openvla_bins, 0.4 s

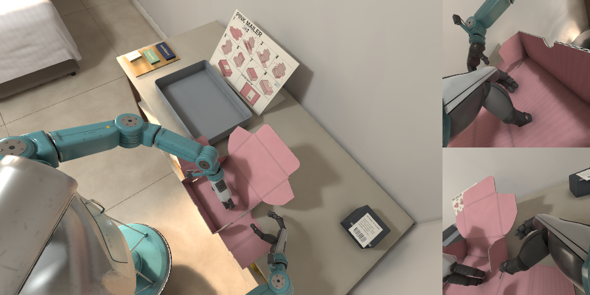R 154 269 881, -57 -48 67, 82 -40 41, 69, tips 15 3 125, 21 88 126, 4 88 126. L 5 200 967, 4 39 92, -55 -76 34, 66, tips 15 -6 124, 21 -88 125, 4 -85 125. Base. Camera 1767, 9 -45 -89

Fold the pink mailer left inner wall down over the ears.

97 100 111 173 123 137 255 128 120 127 128 139 126 128 140 127 128 128 128 128 128 128 166 128 128 128 128 128 128 128 127 128 128 128 128
